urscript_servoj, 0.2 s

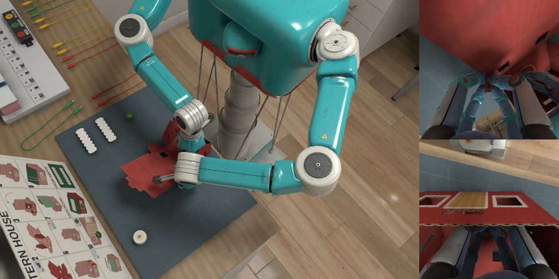R joints 80 2 -79 73 75 -82 37, 384 100 22, 3 1 -100, 65 76 3, 0, tips 0 -3 123, 6 0 123, 0 4 123, -6 0 123. L joints 73 48 -80 91 101 -71 158, 450 157 46, -18 -25 -95, 28 -94 19, 6, tips 0 9 121, 10 0 122, 0 -10 121, -12 0 123. Torso joints 468. Base. Camera 707 453 1017, -35 -31 -88, -71 70 4
servoj([1.3881, 0.0266, -1.3731, 1.2686, 1.3030, -1.4372, 0.6424]) # right
rq_move(255) # right
set_thumb([0.000, -0.003, 0.123]) # right
set_index([0.006, 0.000, 0.123]) # right
set_middle([0.000, 0.004, 0.123]) # right
set_ring([-0.006, 0.000, 0.123]) # right
servoj([1.2740, 0.8371, -1.3892, 1.5842, 1.7675, -1.2340, 2.7551]) # left
rq_move(243) # left
set_thumb([0.000, 0.009, 0.121]) # left
set_index([0.010, 0.000, 0.122]) # left
set_middle([0.000, -0.010, 0.121]) # left
set_ring([-0.012, 0.000, 0.123]) # left
set_torso([0.468])
set_base([0.000, 0.000, 0.0000])

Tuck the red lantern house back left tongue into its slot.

servoj([1.3726, 0.0179, -1.3885, 1.2580, 1.2999, -1.4275, 0.6388]) # right
set_thumb([0.000, 0.025, 0.098]) # right
set_index([-0.032, 0.000, 0.084]) # right
set_middle([0.000, -0.032, 0.084]) # right
set_ring([0.033, 0.000, 0.084]) # right
servoj([1.2742, 0.8358, -1.3887, 1.5812, 1.7686, -1.2343, 2.7523]) # left
rq_move(234) # left
set_thumb([0.000, 0.012, 0.123]) # left
set_index([0.012, 0.000, 0.124]) # left
set_middle([0.000, -0.012, 0.124]) # left
